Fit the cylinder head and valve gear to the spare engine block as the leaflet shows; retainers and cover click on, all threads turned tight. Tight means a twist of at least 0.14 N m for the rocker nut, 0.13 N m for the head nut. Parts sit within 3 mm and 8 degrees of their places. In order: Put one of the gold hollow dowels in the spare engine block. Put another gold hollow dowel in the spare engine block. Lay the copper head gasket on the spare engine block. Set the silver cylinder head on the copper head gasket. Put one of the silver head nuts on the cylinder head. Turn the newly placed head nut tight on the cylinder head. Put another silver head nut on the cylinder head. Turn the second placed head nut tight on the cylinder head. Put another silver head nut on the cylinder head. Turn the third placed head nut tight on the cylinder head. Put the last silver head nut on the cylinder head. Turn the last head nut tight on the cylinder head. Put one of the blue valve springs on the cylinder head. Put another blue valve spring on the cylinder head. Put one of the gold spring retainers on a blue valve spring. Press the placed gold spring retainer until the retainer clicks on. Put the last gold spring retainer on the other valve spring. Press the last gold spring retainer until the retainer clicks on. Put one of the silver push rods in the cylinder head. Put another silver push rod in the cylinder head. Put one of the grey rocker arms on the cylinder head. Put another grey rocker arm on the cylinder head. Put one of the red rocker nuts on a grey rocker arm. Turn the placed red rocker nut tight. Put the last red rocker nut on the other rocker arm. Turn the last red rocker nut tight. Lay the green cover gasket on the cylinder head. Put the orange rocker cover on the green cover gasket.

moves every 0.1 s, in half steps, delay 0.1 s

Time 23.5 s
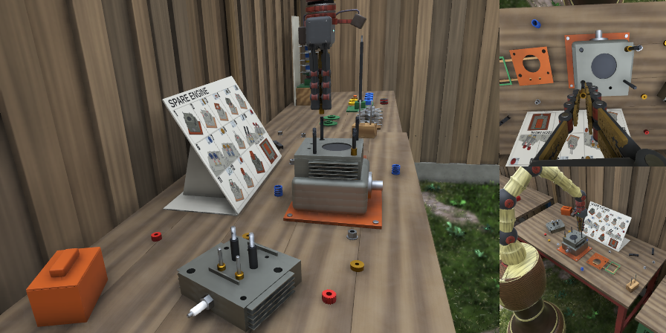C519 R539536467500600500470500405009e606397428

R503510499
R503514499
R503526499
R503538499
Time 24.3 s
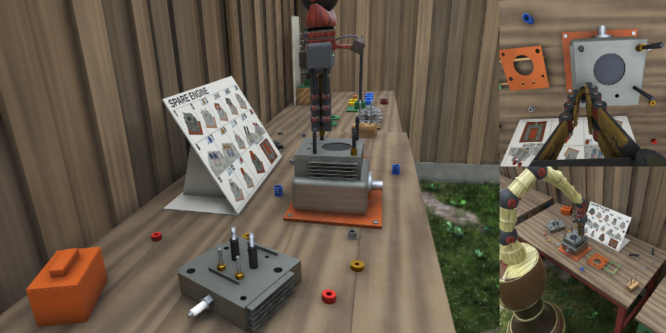C519 R539551467500600500470500405009e600404432

R503514499
R502510501
R502504501
hold
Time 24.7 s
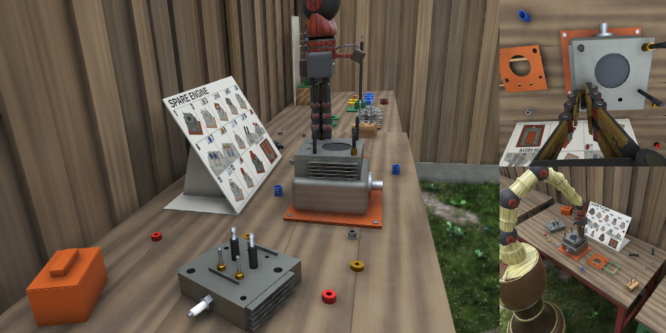C519 R539554467500600500470500405009e599405432

hold
R503498499500500500511
hold
hold
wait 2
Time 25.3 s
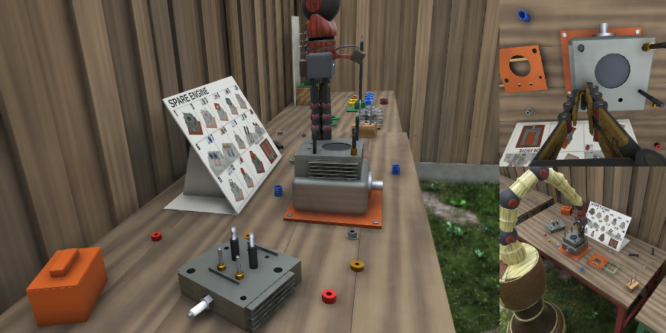C519 R539554467500600500470500405014e598405432

hold
hold
hold
R500484500
R500470500
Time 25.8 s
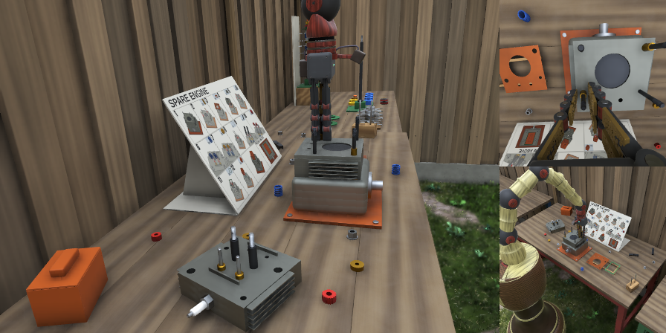C519 R539553467500600500470500405020e599405432

R503444499
R503420499500502500500
R502396501500510500500
R505392508500522500540
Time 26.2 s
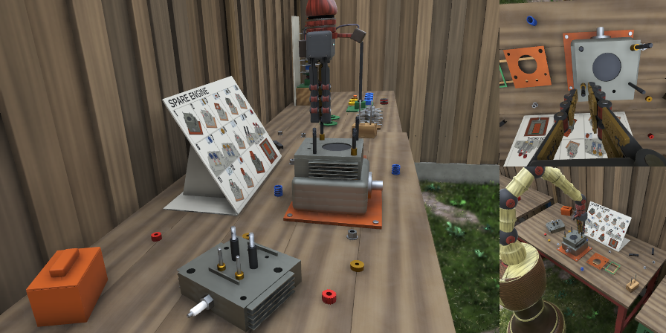C519 R539538467500600500467500406020e606397428

R512424543500542500540
R522472578498558499540
R526524597499564497540
R525558596499562497536
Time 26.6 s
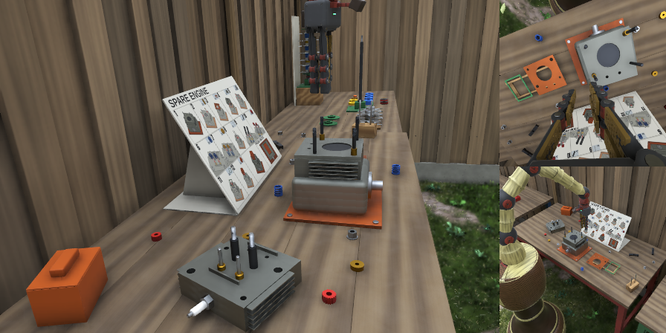C519 R542528478499600500439500421030e610394430

R525578588500560500500
R526582582502562501500
R526586575503562499500
R523592572504562499500
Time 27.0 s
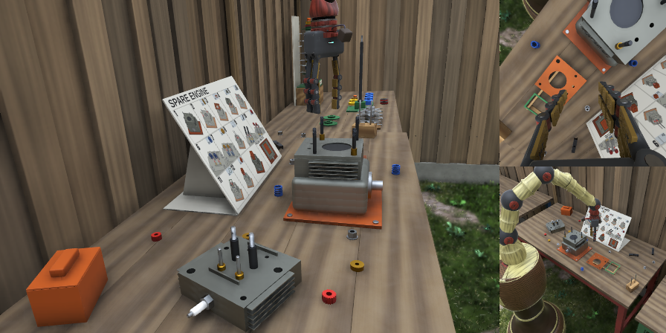C519 R546545498500600499410500457062e605404444

R518600562504562501500
R516602550502562501500
R513598535502556501500
R508588520504548501500
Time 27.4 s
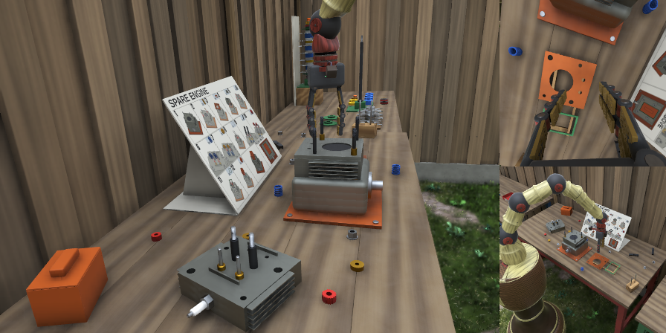C519 R550567511500600499400500502062e600419458

R504564508504536501500
R502542501502524501500
R501524498
R501512498502502501500
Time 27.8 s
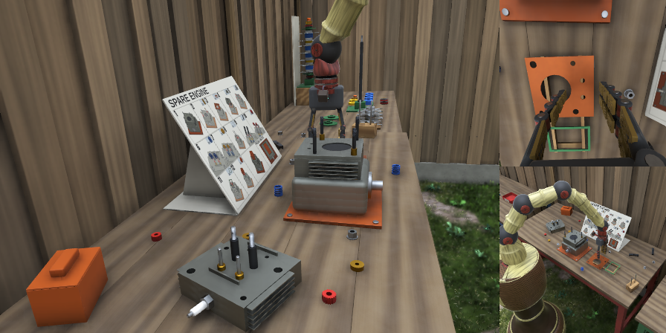C519 R550580513500600499403500525062e597430464

R501504496
hold
hold
hold
hold
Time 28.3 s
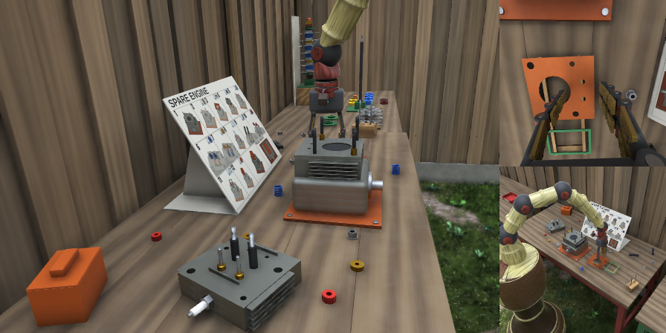C519 R550582513500600500403500525062e596431464

hold
hold
R501496496
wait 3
R503504499
R503514497
R503518497
R501514498
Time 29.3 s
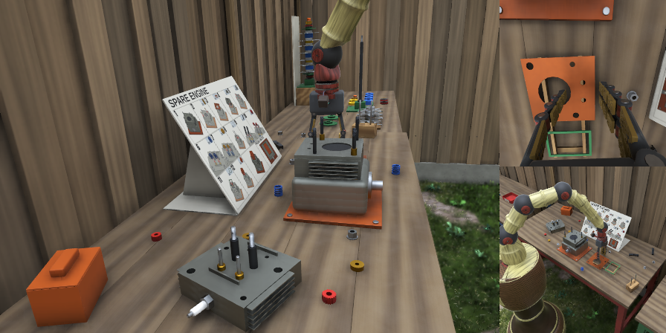C519 R551584513500600500403500525062e596433464

hold
hold
R503496499500502500480
hold
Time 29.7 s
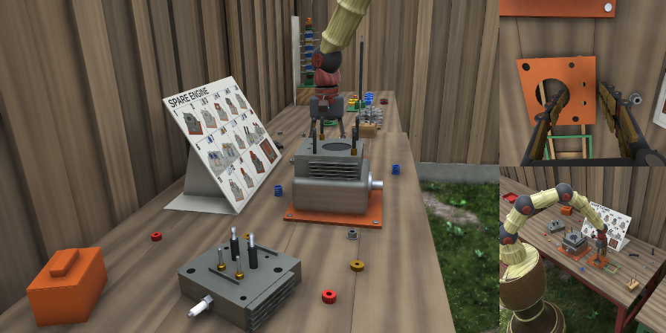C519 R550586513500600500403500525062e596434465

R501496498500500500500
hold
hold
hold
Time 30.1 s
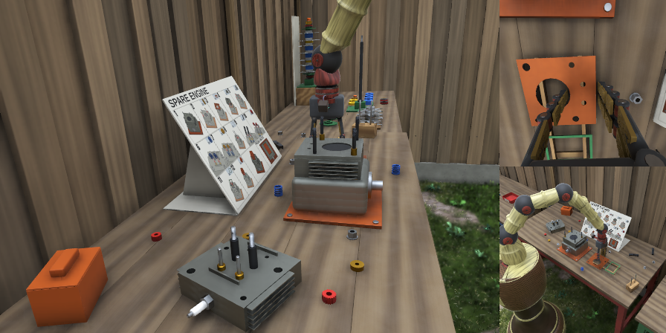C519 R551586513500600500403500526053e596434465

hold
hold
hold
hold
R501484498
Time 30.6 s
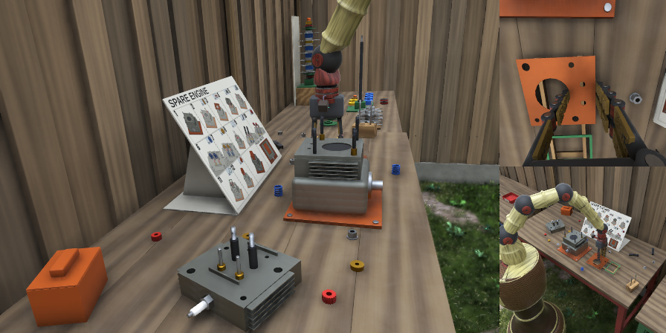C519 R551586513500600500403500526048e596434465

R501468496
R501440496
R501416492
R497394486500502500500
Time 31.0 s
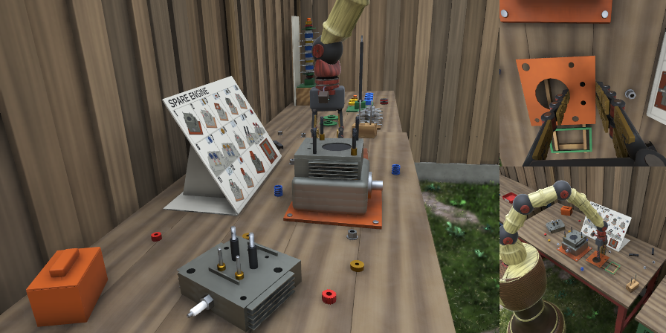C519 R551578513500600500403500526048e597430463

R494384476
R487380465499502497500
R483386453499502497500
R478396437498502499500
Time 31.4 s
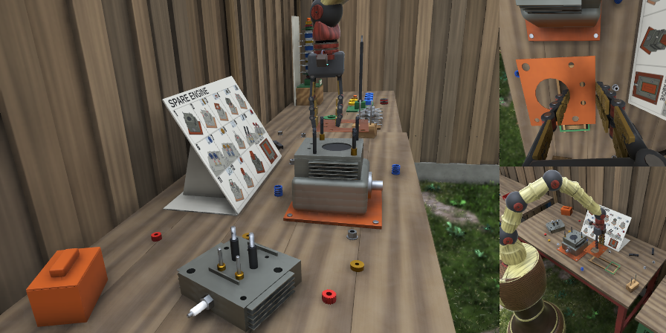C519 R549554507500600500404500527048e603414454

R473406422500502500500
R467420409500502500500
R464434400498502499500
R462448395498502499500
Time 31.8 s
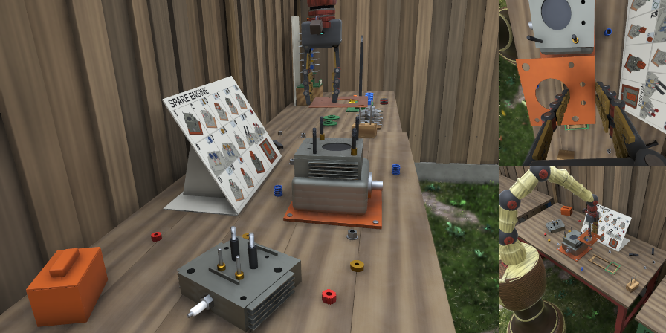C519 R541534487499600501404499529048e607399436

R463462393498502499500
R467492403498502499500
R474518420498502499500
R484532451
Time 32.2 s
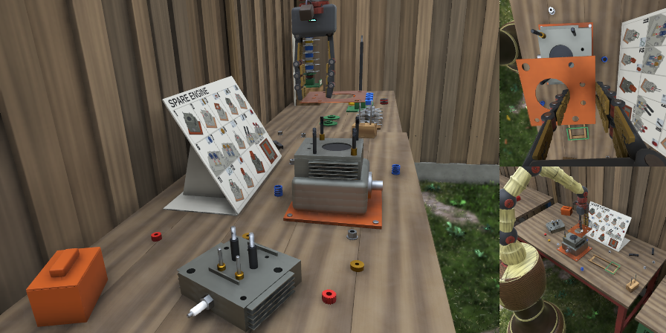C519 R535531468500600501405500530048e607396428

R494532481
R501524496
R504512501
R504502501
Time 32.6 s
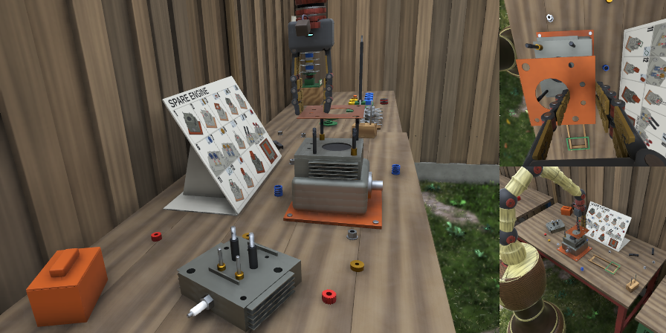C519 R533538464500600500405500530048e603399427

hold
hold
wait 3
R502496501
hold
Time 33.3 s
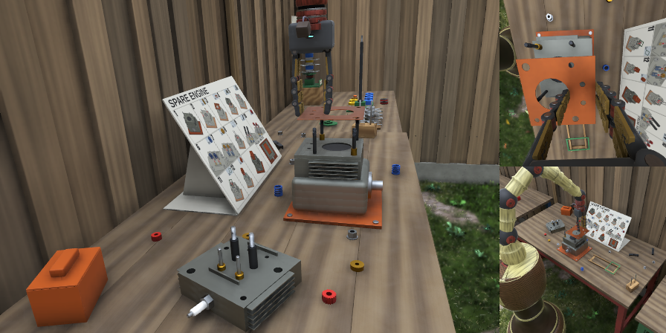C519 R533538464500600500405500530048e603399427

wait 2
R500498494
R497498484
R492500469498502499500
R489502460
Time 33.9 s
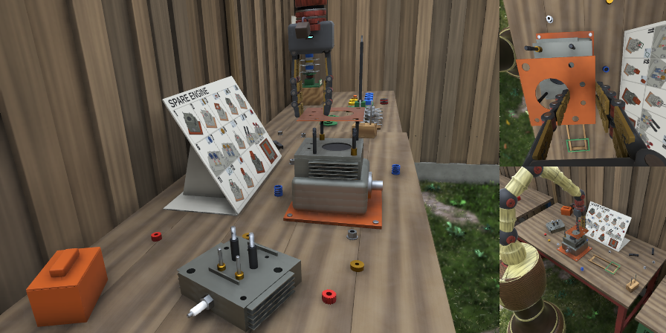C519 R532539462500600500405500531048e602399426

R491502465
R496500477
R498500489
R501504498
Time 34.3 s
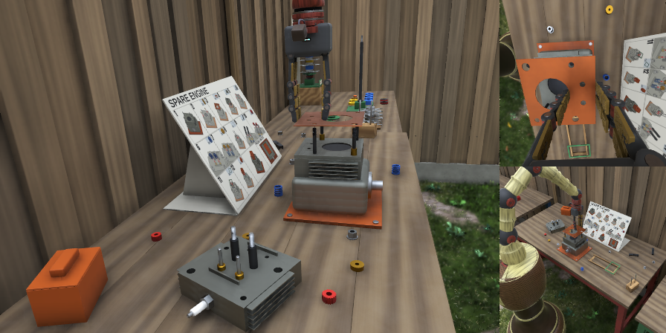C519 R530540455500600500405500531048e601399424

R504508501
R504512501
R504520501
R502528501
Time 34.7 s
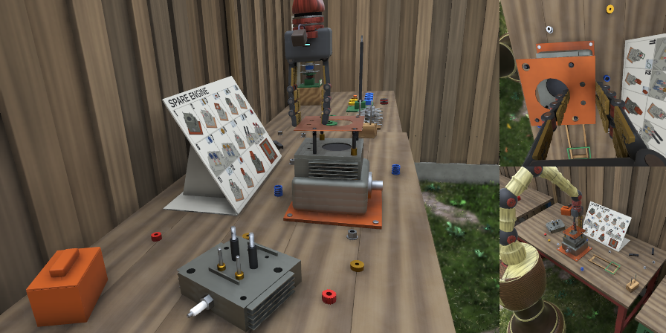C519 R530543456500600499405501531048e599401424

R502534501
R502536501
R503528499
R503518499
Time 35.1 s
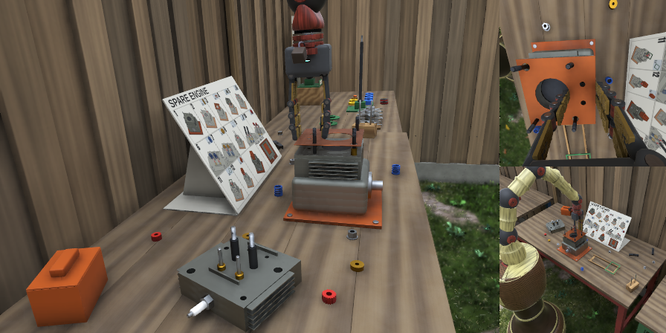C519 R530552456500600499405501531048e595405426

R502512501
R504512501
hold
R503500499
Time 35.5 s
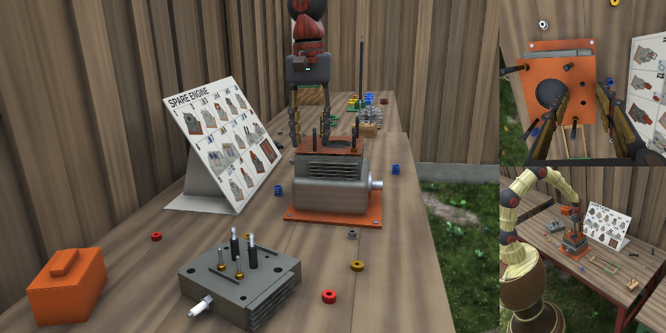C519 R530554456500600499405500531048e594407427

hold
hold
R502496501500500500510
R502496501500500500509
hold
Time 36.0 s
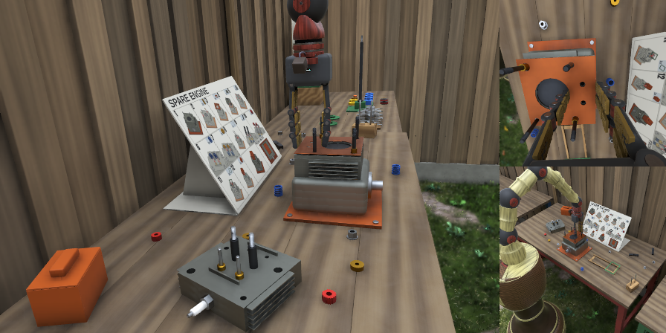C519 R530554456500600499405500531048e594407427

hold
hold
R504498499
hold
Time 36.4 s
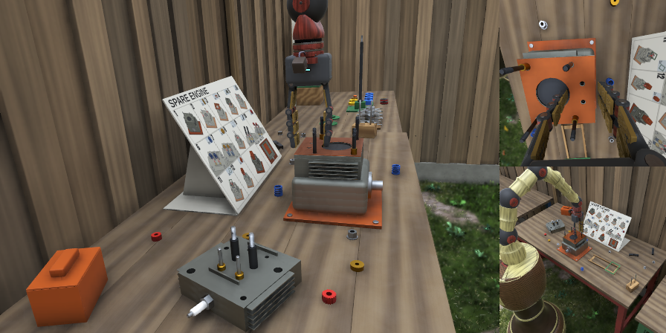C519 R530554456500600499405500531057e594407427

hold
hold
R502484501
R502466501
R502438501
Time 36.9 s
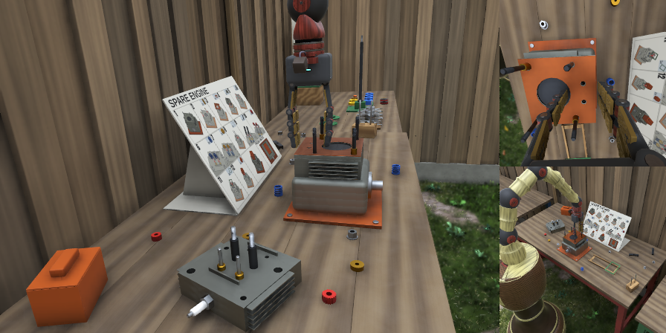C519 R530554456500600499405501531057e594406427

R499418496500502500507
R484414467500506500500
R468428435501510498500
R455458407501512498500
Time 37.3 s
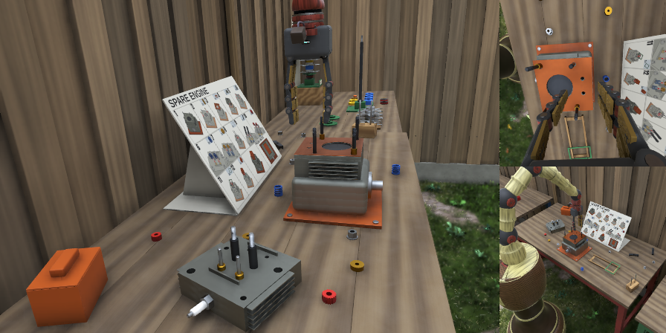C519 R529539453500600499406500533057e601399422

R447488393500514500500
R446508386498514499500
R445514388498514499500
R447518389499516502500
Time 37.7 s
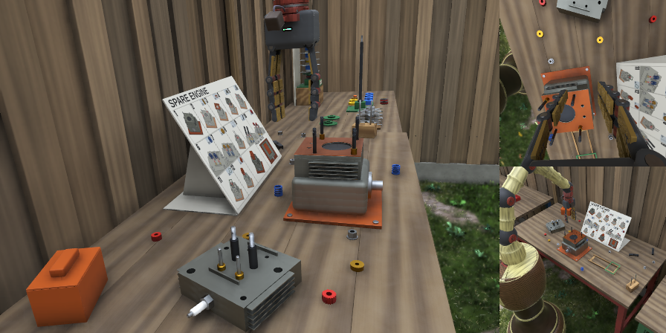C519 R518534431501600500409501542057e597398412

R447522389499516502500
R449526390499514502500
R447530393499514502500
R448538396497514503500
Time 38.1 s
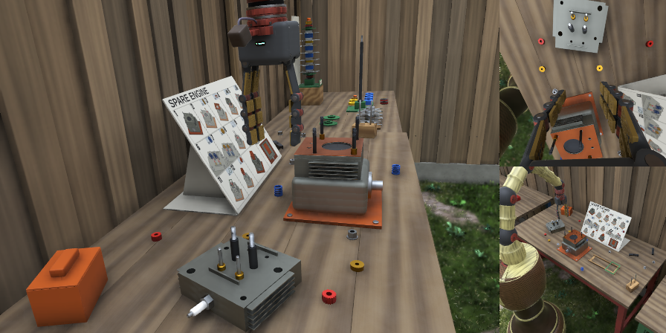C519 R506539407501600501415500552064e588404401

R452546399497514503500
R459556413499514502500
R468560431499512502500
R481554459499510504500
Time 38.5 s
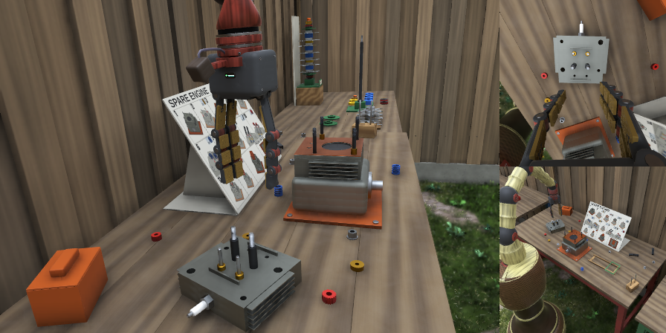C519 R496549385501600501421500561064e577414391

R491542484
R501526498497502501500
R504514501
hold
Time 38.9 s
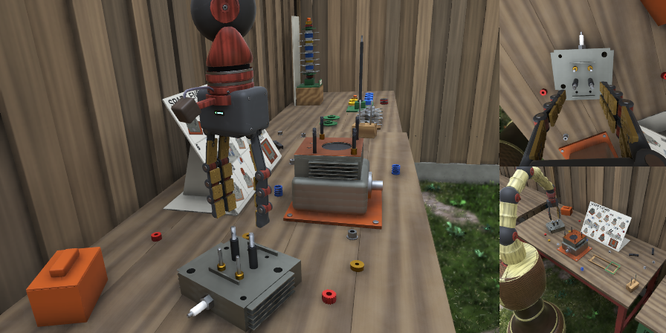C519 R493560379501600500424500564064e572422388

R502500501
hold
hold
Re488500498
hold
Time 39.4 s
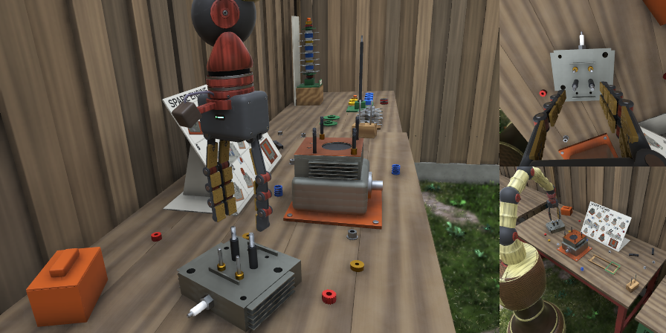C519 R492560379500600500424500564064e572422388

R500502500
R496510499500502500500
R496524499
R500540500
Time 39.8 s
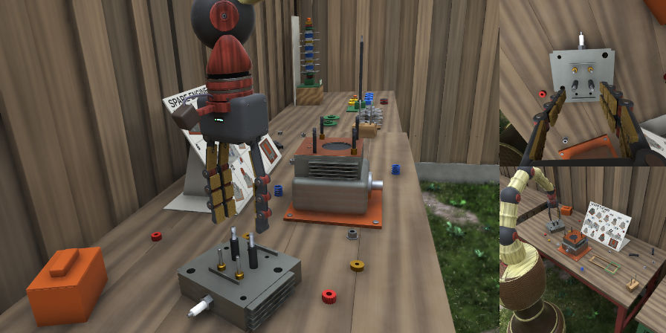C519 R492562379500600500424500565064e571423388

R504550501
R504552501
R502540501
R502526501
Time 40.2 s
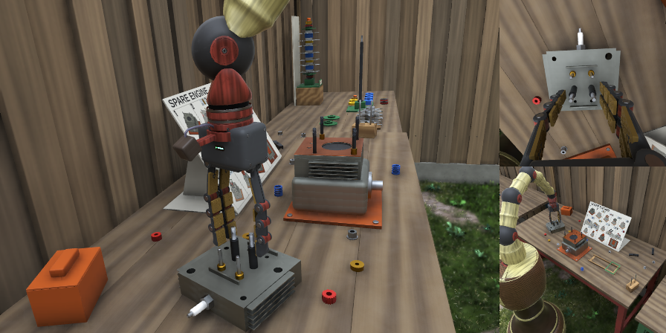C519 R492572379501600500424501565064e567430387

R502510501
R504502501
hold
R504496501499500502471
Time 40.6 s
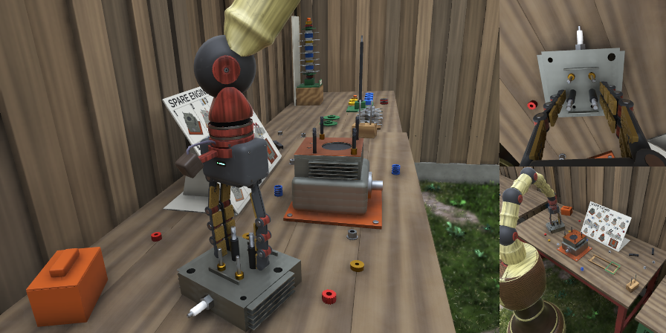C519 R491577379501600500424500565064e565432387

hold
hold
hold
hold
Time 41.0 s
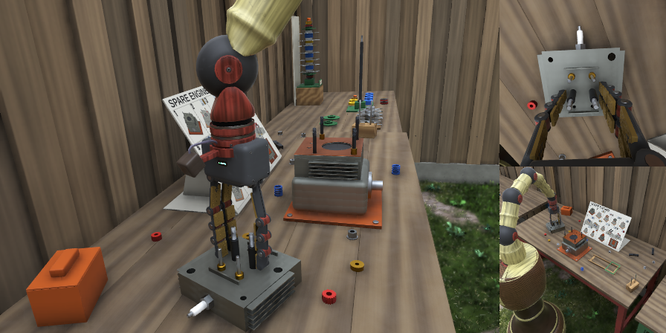C519 R492577379500600500424500565059e566432387

hold
hold
hold
hold
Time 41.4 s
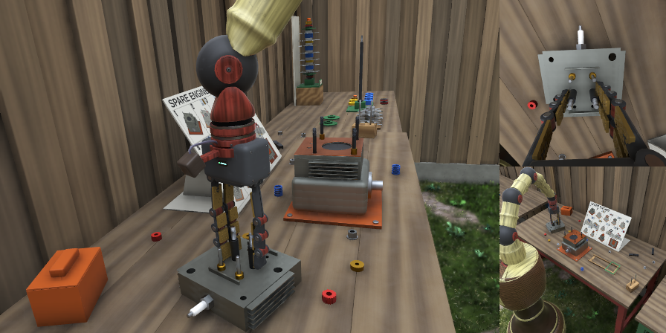C519 R492577379500600500424500565049e566432387

hold
R501486503
R501474503
R499446502
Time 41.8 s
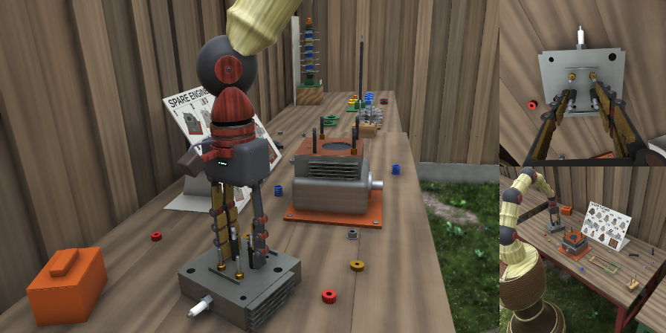C519 R492577379500600500424500565049e566432387

R500418500500498500500
R501396503499486502500
R509384512499472502500
R514388531499460502500
